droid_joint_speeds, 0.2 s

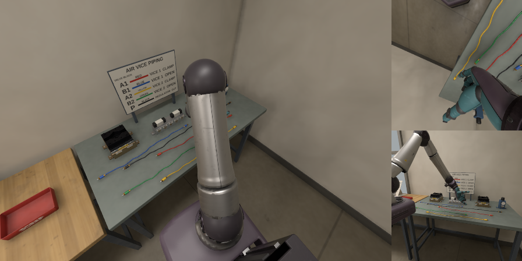R joints 19 39 -3 102 -65 44 -54, 447 -342 211, -7 -98 -16, 4 16 -99, 72, tips 15 -12 123, 16 105 124, 6 44 74, -10 40 67, -21 39 60. Torso joints 806. Base. Head -31 49. Camera 9 112 829, 56 -34 -75, -52 -85 0

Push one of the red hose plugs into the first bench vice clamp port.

[-0.05, -0.02, 0.00, 0.11, -0.22, -0.76, 1.38, 0.26, 0.000, 0.000, 0.000, 0.000, 0.000, 0.000, 0.000, 0.000, 0.000, 0.000, 0.000, 0.000, 0.000, 0.000, 0.000, 0.000, 0.000, 0.000, 0.00, 0.00, 0.00]
